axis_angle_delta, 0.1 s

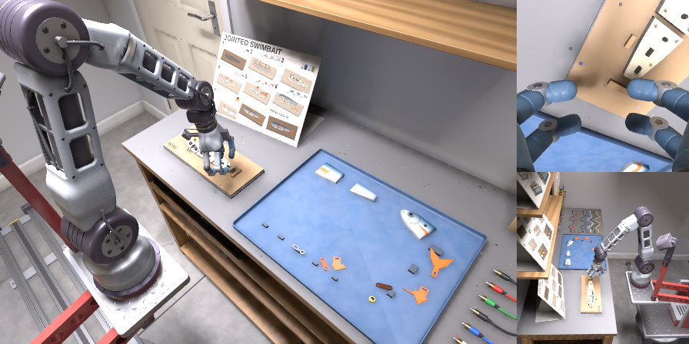R 691 27 80, 8 -13 -99, 85 53 0, 42, tips 18 -30 131, 18 29 131, -18 29 130, -18 -29 131. Base. Camera 290 -616 806, 44 54 -72, 70 -71 -9

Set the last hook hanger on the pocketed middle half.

position: -0.5 -6.5 -0.1; rotation: -0.09 -0.05 0.99 11.3; gripper: 4.3; thumb: 0.0 0.0 0.0; index: 0.0 0.1 0.0; middle: 0.0 0.0 0.0; ring: 0.0 0.0 -0.1
